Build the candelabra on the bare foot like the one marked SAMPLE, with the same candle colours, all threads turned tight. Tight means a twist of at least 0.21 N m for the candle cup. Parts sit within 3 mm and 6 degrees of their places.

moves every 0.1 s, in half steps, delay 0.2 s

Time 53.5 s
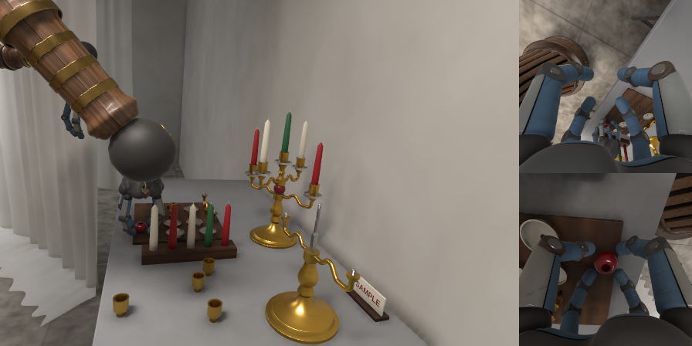C514 R417610479500600500407500537053t500463679i537500679m499536679r463500679e450529381 L341553548501600500496500600059t500540679i539500679m500461679r461500679e237493546

Rt500502500i497500500m501497500r503500500
Rt500505500i495500500m501495500r505500500
R500500498500498500500i495500500m500495500r505500500
Rt500505500i495500500m500495500r505500500
Rt500505500i495500500m500495500r505500500
Rt500505500i495500500m500495500r505500500
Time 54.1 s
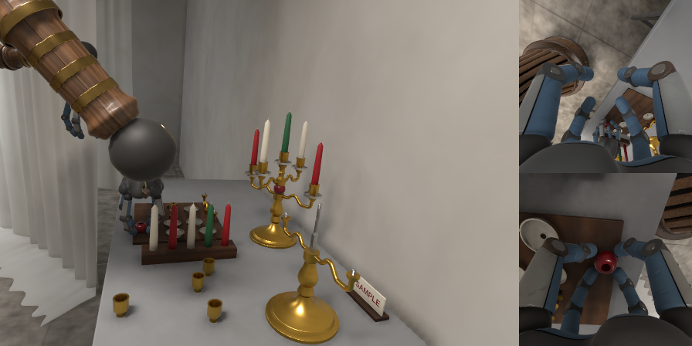C514 R417610479500600500407500536044t500468679i532500679m500531679r468500679e450529381 L341553548501600500496500600059t500540679i539500679m500461679r461500679e237493546

Rt500505500i495500500m500494500r506500500
Rt500499500i498500500m500499500r506500500
Rt500503499i495500498m500495498r505500498
R500496498t500509495i487500493m500486493r512500493
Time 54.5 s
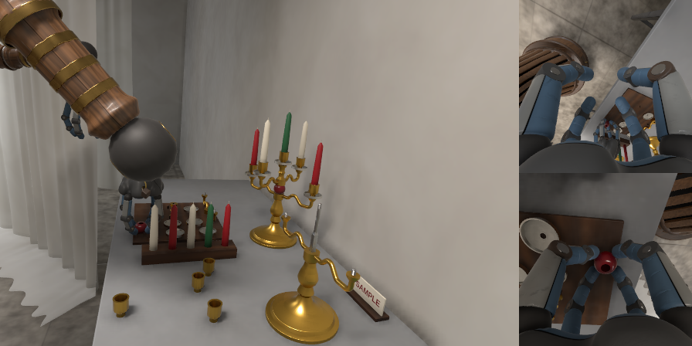C514 R417610480500600500407500536036t500472679i528500680m500527680r473500680e450529381 L341553548501600500496500600059t500540679i539500679m500461679r461500679e237493546

R500476498t500515493i479500489m500479489r519501489
R503454495t500515492i477500488m500478488r521501488
R517436486i478499488m501478488
R534424478i479498489
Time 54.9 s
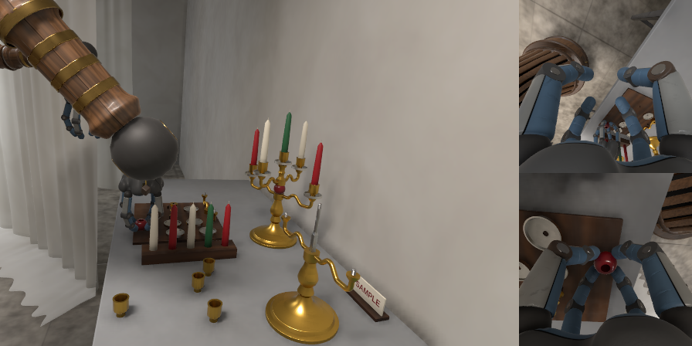C514 R417606480500600500407500536032t500474678i526501678m499526679r474499678e450528381 L341553548501600500496500600059t500540679i539500679m500461679r461500679e237494546

R556422467m502478488
R568426458r521502489
R572430455
R574432456
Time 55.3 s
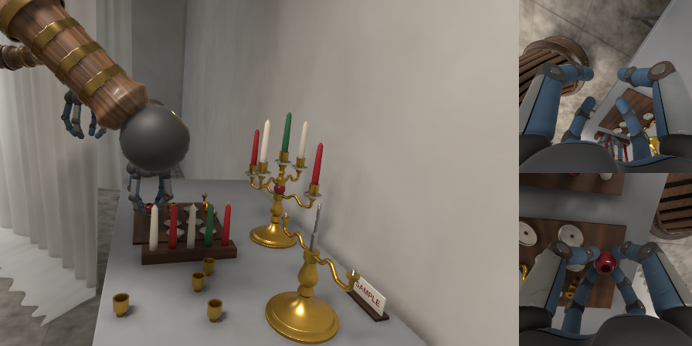C514 R426590474500600500407500536032t500474678i526501678m499526679r475499678e456523376 L341553548501600500496500600059t500540679i539500679m500461679r461500679e237494546

R576434456
R575436452
R578444447e524454445
R584452444i479497489m503479488r521503489e522456442
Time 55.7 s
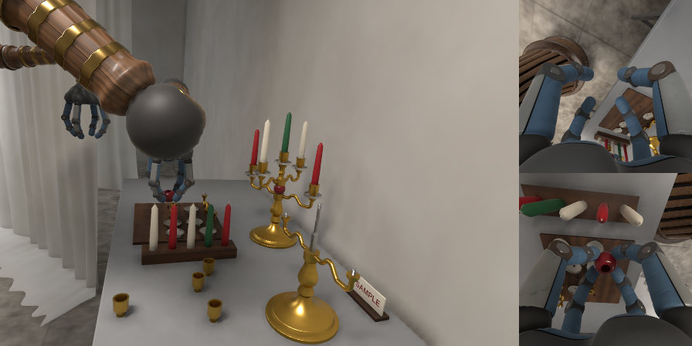C514 R443575464500600500407500536032t500474678i526501678m499526679r475499678e463514364 L341553548501600500496500600059t500540679i539500679m500461679r461500679e237494546

R585462442e513462440
R585468440500502500500e507466443
R585470440
R587472439
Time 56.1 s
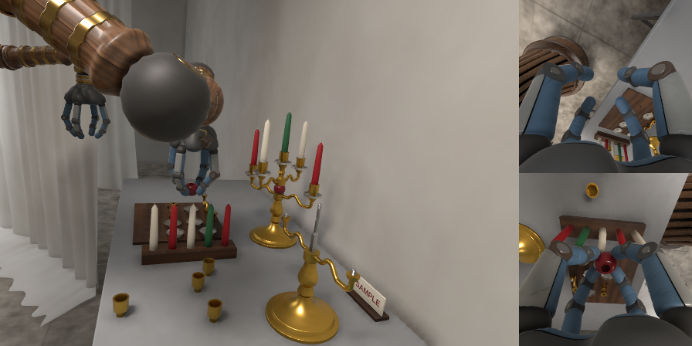C514 R461565452500600500407500536032t500474678i526500678m500525678r475499678e467505350 L341553548501600500496500600059t500540679i539500679m500461679r461500679e237493546

R587470439 L500498498
R584468438
R584468438
R582466438
